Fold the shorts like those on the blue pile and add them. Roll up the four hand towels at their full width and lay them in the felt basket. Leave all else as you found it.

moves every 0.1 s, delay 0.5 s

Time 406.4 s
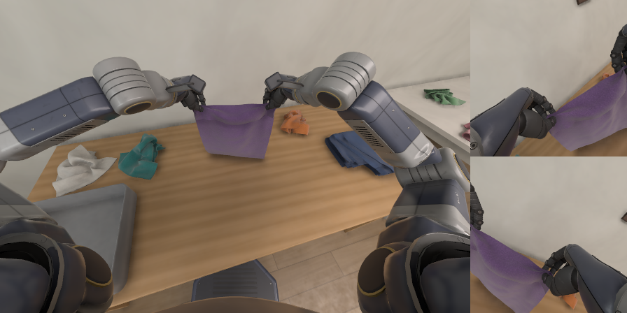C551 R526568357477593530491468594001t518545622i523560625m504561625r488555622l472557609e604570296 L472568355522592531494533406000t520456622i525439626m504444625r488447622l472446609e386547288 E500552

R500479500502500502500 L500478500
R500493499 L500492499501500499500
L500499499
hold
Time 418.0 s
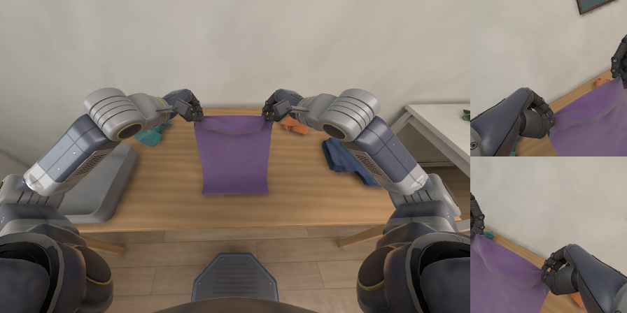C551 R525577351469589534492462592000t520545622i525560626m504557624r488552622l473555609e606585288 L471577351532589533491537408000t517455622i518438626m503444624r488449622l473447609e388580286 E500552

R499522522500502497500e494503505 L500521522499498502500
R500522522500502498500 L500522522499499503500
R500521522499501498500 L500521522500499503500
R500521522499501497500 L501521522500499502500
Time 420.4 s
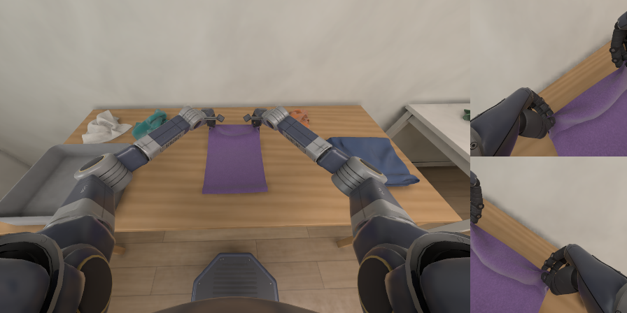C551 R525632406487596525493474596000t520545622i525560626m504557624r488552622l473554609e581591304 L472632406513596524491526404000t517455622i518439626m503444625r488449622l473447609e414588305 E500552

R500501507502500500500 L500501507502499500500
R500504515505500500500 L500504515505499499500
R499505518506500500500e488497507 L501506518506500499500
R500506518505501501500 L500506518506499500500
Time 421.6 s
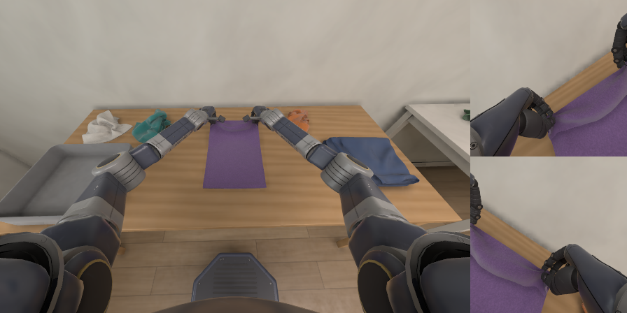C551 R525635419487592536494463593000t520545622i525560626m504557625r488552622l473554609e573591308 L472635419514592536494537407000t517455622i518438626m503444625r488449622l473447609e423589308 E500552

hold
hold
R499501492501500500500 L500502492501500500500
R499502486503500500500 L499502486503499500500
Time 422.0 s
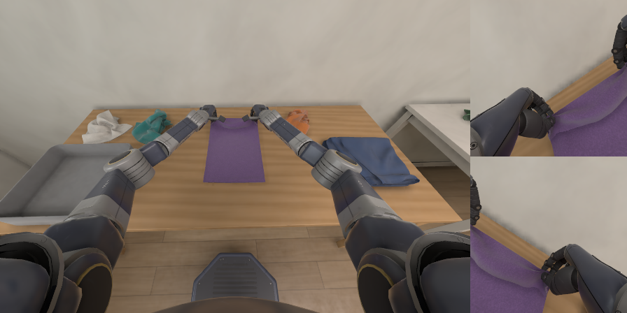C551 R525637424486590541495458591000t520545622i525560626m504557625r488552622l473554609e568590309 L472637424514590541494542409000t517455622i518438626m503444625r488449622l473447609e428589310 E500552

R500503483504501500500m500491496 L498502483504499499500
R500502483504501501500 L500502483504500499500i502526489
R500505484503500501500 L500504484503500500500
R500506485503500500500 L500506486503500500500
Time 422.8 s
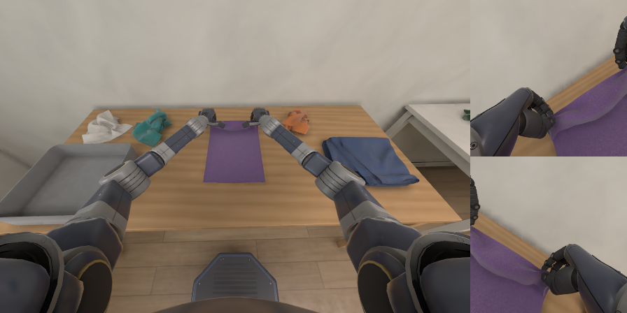C551 R525637420487588545496454589000t520545622i525560626m503557625r488552622l473554609e572598304 L471638420514588545495546411000t517455622i518438626m503444625r488449622l473447609e423597304 E500552

R500508486503500500500e500512488 L500508486502500500500
R500508486e500511488 L500508487502500500500
R500507487501500500500e499510489 L500507488
R500506489e499508491 L500506488
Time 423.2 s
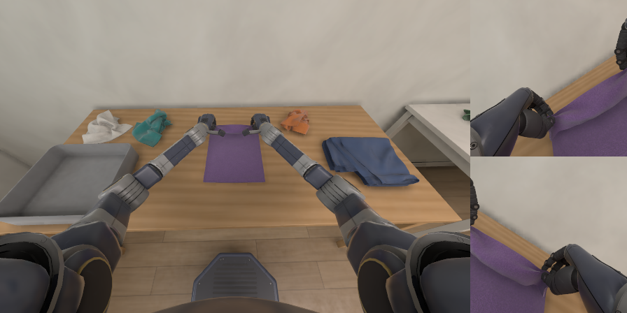C551 R525641413486586550497449586000t519545622i525560626m503557625r488552622l473554609e574606297 L471641413515585550496551414000t517455622i518438626m503444625r488449622l473447609e421604298 E500552

R500506489e499507492 L500506489
R500506490e499506492 L500506490
R500503493e499503496 L500503493
hold
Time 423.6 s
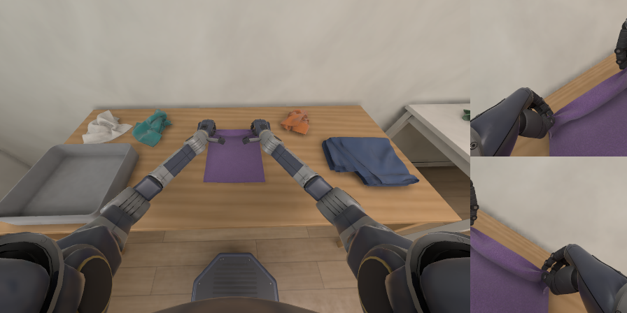C551 R525644407486584553497446584000t519546622i525560626m503557625r488552622l473554609e574612291 L471644408515584553496554416000t517455622i518438626m503444625r488449622l473447609e422611291 E500552

hold
hold
hold
hold
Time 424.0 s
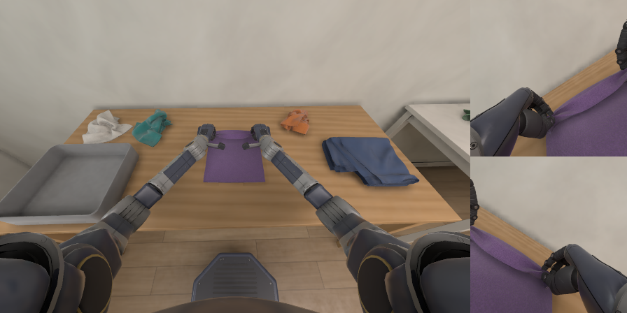C551 R525647403486583553497446584000t519546622i525560626m503557625r488552622l473554609e574616286 L471647403515584553496554416000t517455622i518438626m503444625r488449622l473447609e422615287 E500552

R500500498 L500500497
R501500496 L500500496
R501500495 L500500496
R500500495 L500500495
R499500496 L500500495
R500500496 L500500496
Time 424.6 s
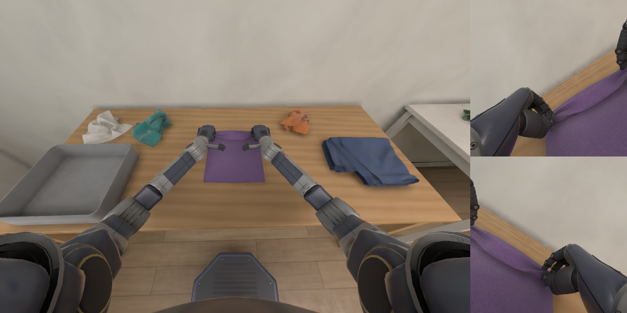C551 R525648403486583553497446584000t519546622i525560626m503557625r488552622l473554609e574616286 L471648403515584553496554416000t517455622i518438626m503444625r488449622l473447609e421615286 E500552

R500500496 L500500496
R500500496 L500500496
R500500497
L500499498
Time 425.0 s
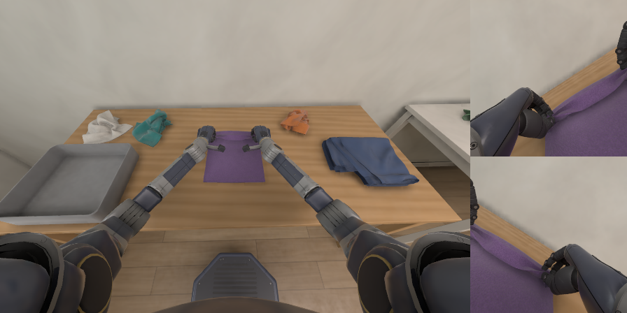C551 R525648401486583553497446584000t519546622i525560626m503557625r488552622l473554609e574617284 L471648401515584553496554416000t517455622i518438626m503444625r488449622l473447609e421616285 E500552

hold
hold
R500495501500500498500t501529484 L500495501501500502500i502525490
R500491502500500496500t499520490i495482493m501494497r500502500l500502500 L501491502501500503500t501480490i502520492m501506497r500498500l500498500
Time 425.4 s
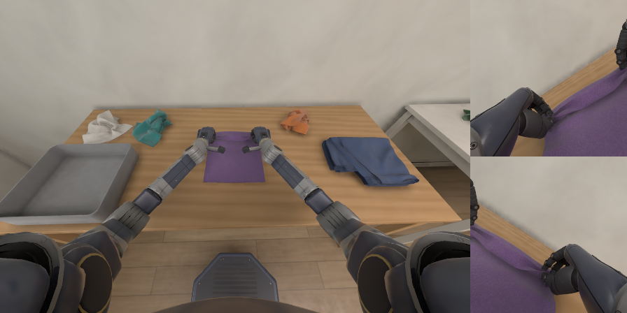C551 R525648400486583553497446584000t519546622i525560626m503557625r488552622l473554609e574618283 L471648400514584553496554416000t517455622i518438626m503444625r488449622l473447609e421617284 E500552

R499491500t497501498i496493497m501500499r500507500l500507500 L501491500499500502500t499499499i502509497m501499499r500492500l500494500
R499493497499500499500t496489502i497498499m501503501r500508500l499508500 L500493498498500501500t497510502i501503499m500497500l500495500
R500493495498500500500t497482503i499504499m501509501r500508499l500508500 L500492496498500501500t496518502i501497498m500491500r500492499l499489500
R500490494498500500500t497485503i499501499m501505501r500505500l500505500 L501491493498500500500t496513502i501500499m500496501r500495500l500494500
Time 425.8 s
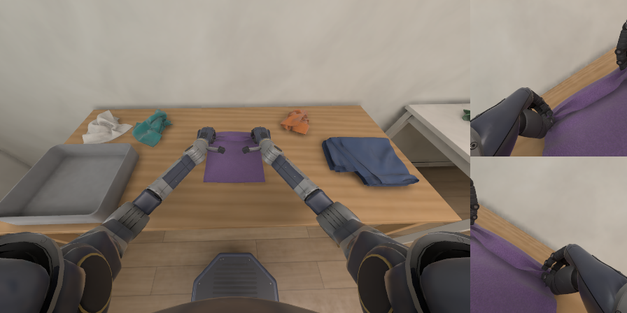C551 R525648400486583553497446584000t519546622i525560626m503557625r488552622l473554609e574618283 L471648400514584553496554416000t517455622i518438626m503444625r488449622l473447609e421617283 E500552

R500487494498500500500t498485501i500508500m501509500r500509500l500509500 L500487494498500500500t498515500i500492499m500491500r500490500l499490500
R500483494497500499500t500497500i500502500m500502500r500505500l500505500 L500483495498500501500t500504500i500497500m500497500r500494501l500495500
R500477498496500499500t500495500i500507500m500507500r500508500l500508500e512484514 L501477498497501501500t500506500i500492500m500493500r500491500l500491500
R499474502496499500500r500505500l500505500 L500474501496501500500t501503500
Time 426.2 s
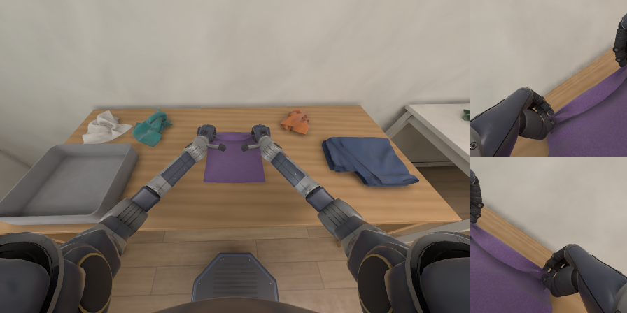C551 R525645400489584553495447584002t518543622i522561626m503558625r488557622l473559609e575616285 L471645400512584552494553415003t518458623i521439626m504442625r488443622l473443609e420615285 E500552

R500483501t500497500m500504500 L500482501497500500500
R500494499
hold
hold
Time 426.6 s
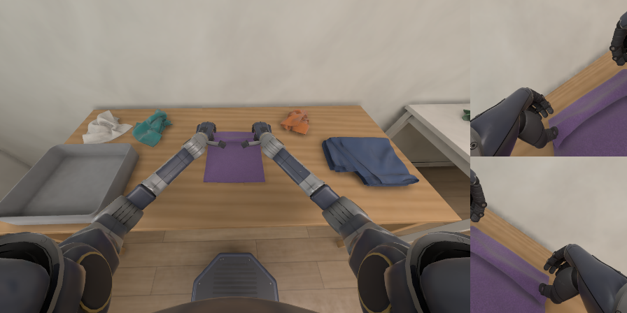C551 R525639398489587549495450587026t515525625i521566625m504567625r488566621l472568609e578614286 L472639398511586549494550413026t515475624i521434625m504433625r488434622l472432609e417613286 E500552

R500499499
hold
R500499500 L500500500
hold
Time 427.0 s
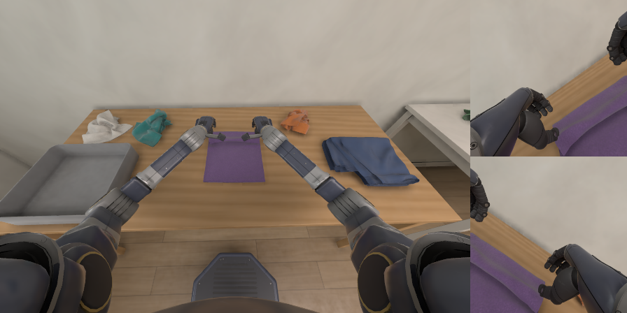C551 R525633398489588546494453588033t515523625i521570625m504571626r487571621l472573609e581609290 L472633398511588546493547412033t515477624i521429625m504429626r488429621l472427609e414608290 E500552

L500499500
R500499499
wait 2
R500503500495500499500t500494500i500506500m500506500r500506500l500506500 L500503500495500501500t500506500i500494500m500494499r500494500l500494500e497489509
R500507501490500499500 L500508501490501501500
R499509503489499499500 L500509503489501501500m500495500
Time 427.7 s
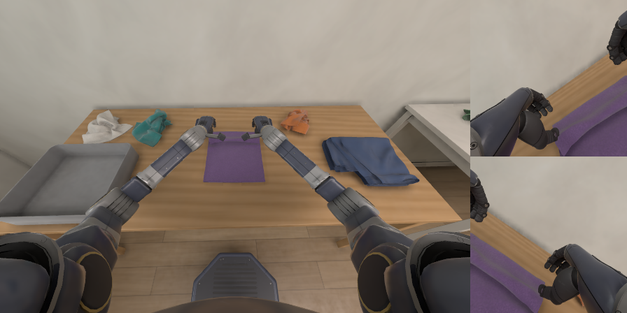C551 R525633398489588546494453588033t515523625i521571625m504571626r487571621l472573609e581609290 L472633399511588546493547412034t515477624i521429625m504429626r488429621l472427609e415608290 E500552

R499510502489499499500 L501510502489501501500
R499510502488499498500 L501509502489501501500
R499510502488499498500t501500500m500499500 L501509502489501501500t500499500i500501500
R500510502490499499500 L500511502489500502500t500499500
R500511502491500500500 L501513501490500501500
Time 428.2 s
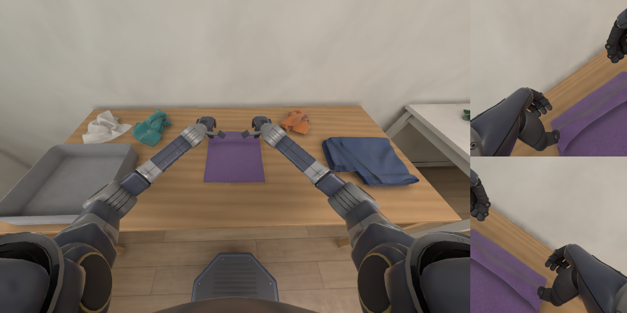C551 R525635399490592538494462592043t515518625i521576625m504576626r487576622l472578609e581606293 L472636399511592537492538408043t515482624i521424625m504424625r487424621l472422609e414604294 E500552

R500513501490500499500 L501513501490501501500
R500514501490499499500 L500513502491501501500
R500513501492499499500 L500513501492500501500
R500511500495500499500 L500512500494500501500
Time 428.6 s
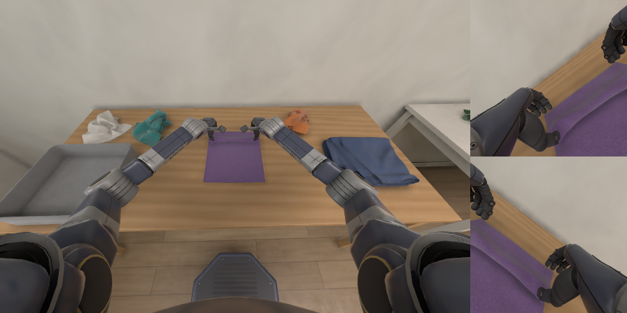C551 R524641400491597521491478597044t515517625i521576625m504577626r487577622l472579609e579600300 L472641400509597521490522403045t515483624i521423625m504423625r487423621l472421609e416598300 E500552

R500506499497500500500
R500502499499500500500 L500501499
L500499498500500500500
hold
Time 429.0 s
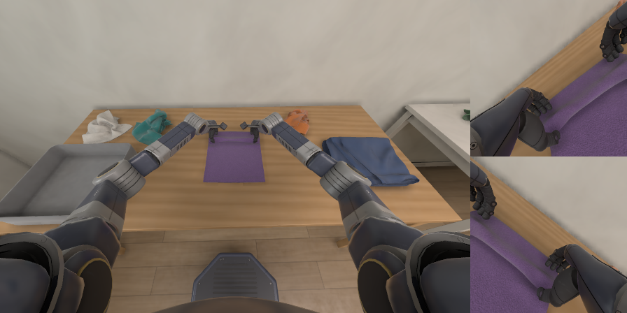C551 R524647400492600506490493599044t515517625i521576625m504576626r487577622l472579609e575596304 L472647400508600506489507401044t515482624i521424625m504423625r487423621l472421609e421595305 E500552

Rt500502500i500499500m500499500r500499500l500499500 Lm500501500r500501500
Rt500505499i500498500r500494500l500494500 Lt500497500i500501500r500506500l500506500
Rt500511498i500495499m500497499 L500500499t500490499i500505500m500503500
R500499499501500500500t501521495i500489498m500494498r500494500l500495500 Lt500498500i500501500m500501500r500505500
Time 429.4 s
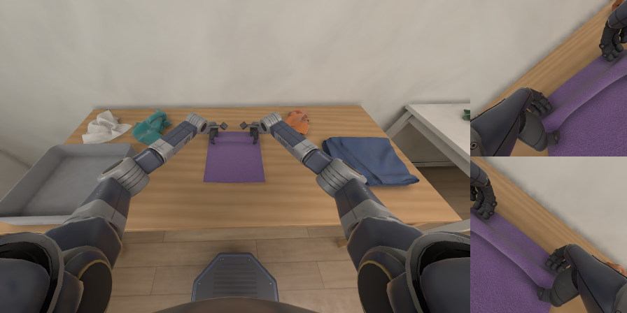C551 R524650400493600502490497599044t515517625i521576625m504576626r487577622l472579609e572595306 L472650400507600502489503401044t515482624i521424625m504423625r487423621l472421609e423594306 E500552

Rt502529492i500485497m500491498l500497500 L500499500501500500500t501487498i499508499m500505499r500503500l500503500
Rt503529489i500484496m500490497r500497500l500497500 Lt502475493i499515497m500509498r500504500l500503500
R500499499501500500500t502519493i499488497m500491498r500495500l500495500 Lt503465487i499520495m501512497
R500499500t501510497i499490498m500492499r500494500l500494500 L500500499501500500500t503472488i500517495m501511497r500505500l500505500
Rt500505499i499492499m500495500r500495500 Lt501485493i500512496m500509498r500506500l500506500
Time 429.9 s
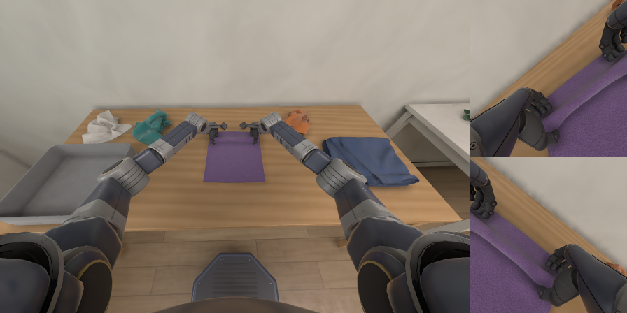C551 R524650400493600502490497599038t515522624i521575625m504575625r487573622l472574609e572595306 L472650400507600502489503401040t515479624i521425625m504424625r487427621l472425609e423594306 E500552

R500499499501500500500t500508497i500489497m500493499r500495500l501495500 L500499499501500500500t501487495i500512497m500507499l500506500
Rt500507498i500490498r500495500l501495500e501497501 Lt501488495r500505500l500505500
R501500499501500500500t500508497i500490497 L500499499501500500500t501484492i499515495m500508498l500504500
R501499500502500501500m500494498r500497500l500497500 L500499499502500500500t501484493i499515495r500504500l500504500
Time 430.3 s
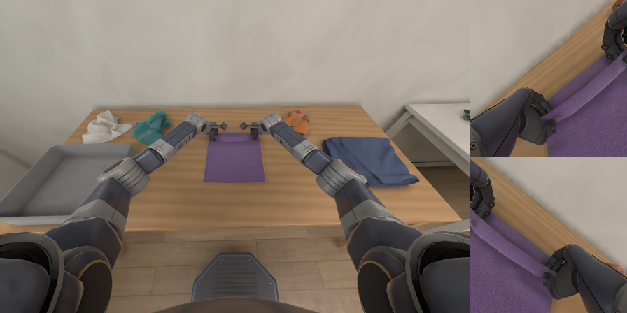C551 R524650401493600504490496599003t517546618i521563623m504566623r487568622l472570609e572596305 L472650401507600503489504401007t517457619i520438623m504433624r488432621l472429609e423594306 E500552

R500499499502500501500t501516492i500485494m501491497r500498500 L500499499502500499500t502481491i499517494m500509497
R500499499502500500500 L500499499502500499500t502480490i500518494e498498500
R500499499503500500500t502519490i499483494m501490497l500499500 L499500500503500500500t502479489i500519493m501510497r500502500l500502500
R500499499503501500500t502520489i499482493r500499500 L499499499503500500500t502478489i500520493r500502500
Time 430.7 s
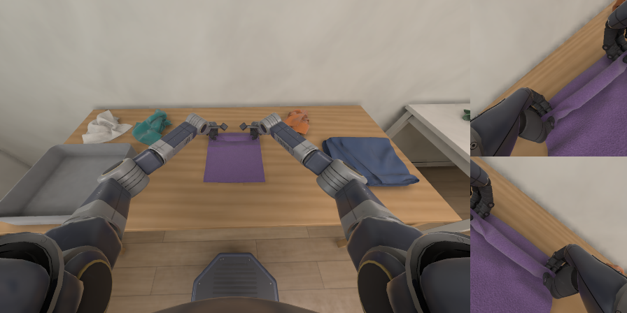C551 R524650401493600505490495599002t517545619i521562624m504563624r487562622l473564609e573595305 L472650401507600504489505401004t517456619i521438624m504437624r488438622l472436609e423594306 E500552

R500500499503501500500t502521489i499481493m500490496l500498500 L500499498503499499500r500502500
R500500499505500501500m500490496r500498500 L500500499504499499500t502477488i499520492m500510496r500502500l501502500
R501500499504500501500 L500500499504500500500i498521492m500511496r500503500
Rt502522489i499480493m501489496r500498500l500499500 Ll500502500
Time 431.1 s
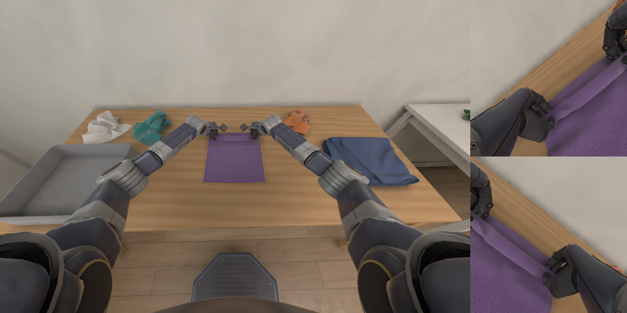C551 R524649401492599507490492599001t518546619i521562625m504562624r487559622l473561609e574596305 L472650401508599507489507401003t517455620i520438625m504438624r487441622l472439609e422595305 E500552

R500499499l500499500 Lt501476487
Rt502522488i499479492 Li498522491m501511495l500501500
Rt502523487i499478491m500488495r500498500l500498500 Lt502475487r500501500l500501500
hold
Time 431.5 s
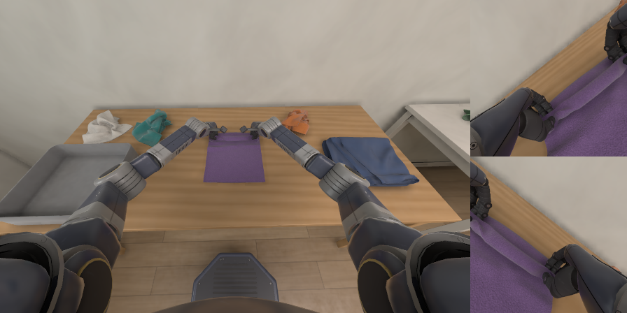C551 R524650402492599513491486599001t518546620i521562625m504561625r487558622l472559609e575598303 L472650402509599512490513401002t518455620i522438625m504439625r487443622l472441609e421596304 E500552

hold
Li501523491m501511495l500501500
Rt502524487 Lr500501500
R501497502501500500500 L499497502i500524491
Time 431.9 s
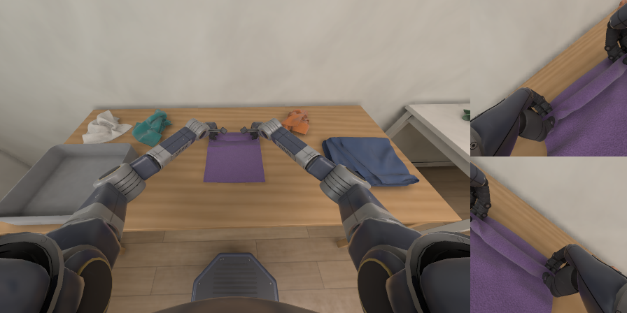C551 R524650401491599514491485598000t518546620i521562626m505561626r487556622l472558609e575598302 L472650402508599514490515402001t517455620i520438626m504440625r487445622l472443609e420597303 E500552

R501494505 L499495505501500500500t502475486m501512495
R501494506504501500500i498477491m501488495r500499500l500499500 L500495506505499500500r500501499
R501496504508501501500 L499496504508499499500t503474486
R501498503509501501500 L499497503509499499500r500501500l500501500
R501498504509501501500 L499497503509499499500r500501500
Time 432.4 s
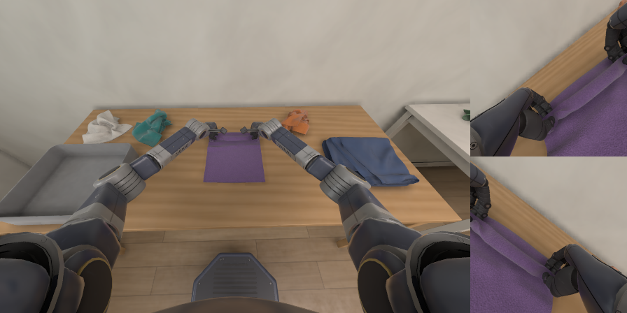C551 R524650402491599514491485598000t518546620i521562626m504560626r487554622l472556609e575598303 L472650402508599514490515402001t518455621i522438626m504440625r487445622l472444609e420597303 E500552

R501499504510501501500m501488495 L499498504509499499500i501525490m500512494
R501499504510501501500t503524487 L499499505510499499500r500501500
R501499504509501501500i503476491m501488494 L499499505510499499500m500513494
R501499504509501501500 L499500503509499499500
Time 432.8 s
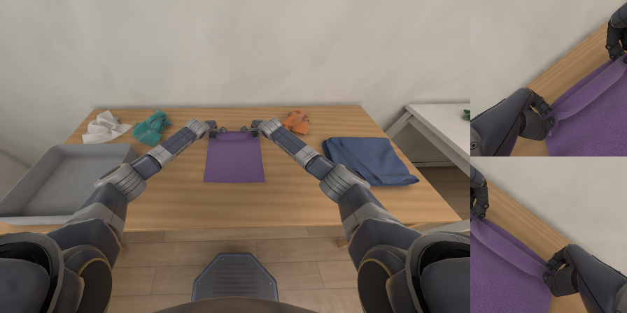C551 R524648404491597520492479597000t517547620i518563626m504560626r487554622l472555609e575599302 L472648404509598520490521403001t517455621i519438626m504441626r487447621l472445609e421597303 E500552

R501501500511501501500r500499500l500499500 L499501500511499499500
R500503496513501501500t502524486i500475490m500487494 L500502496513499499500t503474486
R500503493510500501500 L500502493510499499500r500501500
R500502492506500500500 L500502492506500499500
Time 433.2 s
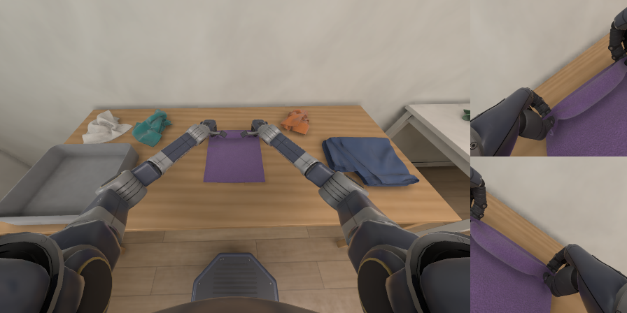C551 R524647407490593534493465594000t517547620i517563626m504559626r487553622l472555609e575603299 L472647407510594534492535407000t517455621i516438626m504441626r487447622l472446609e421602300 E500552

R500500495t498525486r500499500l500499500 L500501495l500501500
R500500498501500500500i490479491
L499499499501499500500
Rt498525486m501490495 L500499499
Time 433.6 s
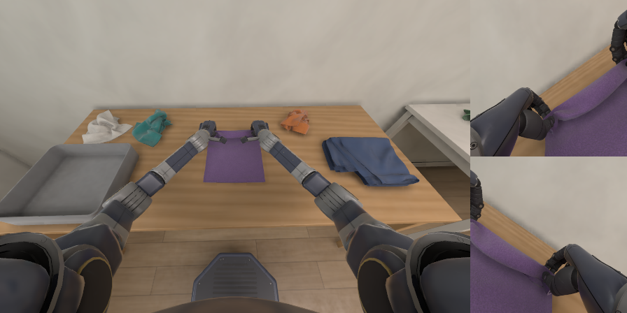C551 R524647408489588547495453588000t519547620i521563626m505559626r487553622l472555609e572611293 L472648409511588546493547412000t517454621i516438626m503441626r487448622l472446609e423610293 E500552

Ri492477491
hold
Ri493476490
Rt500525486m501489495r500499500
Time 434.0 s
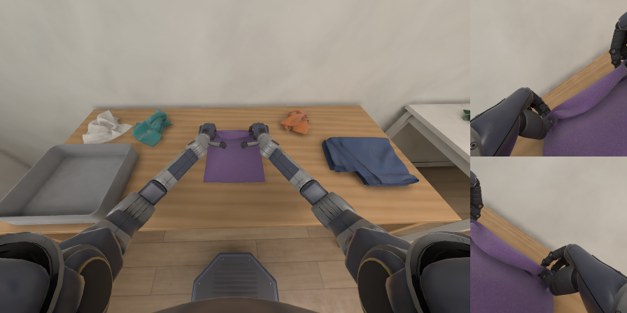C551 R524648407489584553495446584000t522547620i530560626m504556625r487552622l472554609e571615289 L472648407512584553494554416000t517454621i516438626m503441626r487448622l472446609e425614290 E500552

R501498500l500499500 L499498500500500500500
R501495501499500500500i495475490e504493507 L499494501499500500500
R501492502498500500500i495474489e506490510 L499492502498500500500e492488511
R501491503498500500500e505490510 L499491503498500500500e492487512
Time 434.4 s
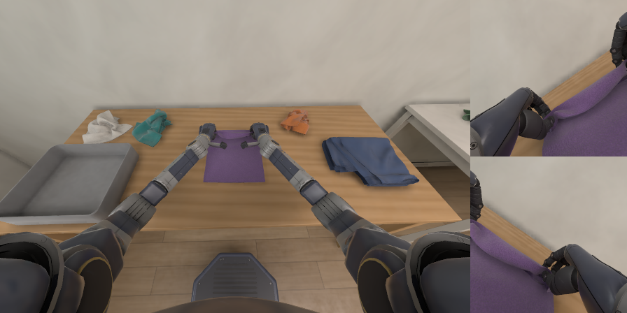C551 R524648407489584553495446584000t520548620i525562627m503556625r487552622l472553609e571615289 L472648407512584554494554416000t517454621i516438626m503441626r487448622l472447609e425615289 E500552

R501491503498500500500t501525485r500499500e504490510 L498491503498500500500e495488510
R502490504498500500500 L499491504498500500500e497489510
R502490504498500500500 L499490505498500501500e498488511
R501491505498500499500 L499491504497500501500e498488511
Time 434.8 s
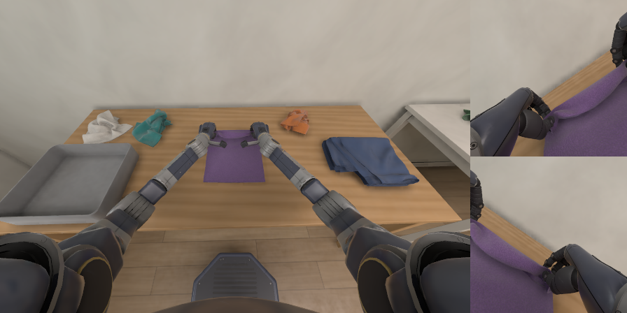C551 R524647407489584553495447584000t519549621i525563627m502556625r487551622l472553609e572614290 L472647407512584553494553416000t517454621i516438626m503441626r487448622l472447609e425614290 E500552

R501491505497500499500 L498491505
R501492505 L498492506498500500500
R502492506498500500500 L498492506498500500500
R502492506498500500500 L498492506498500500500
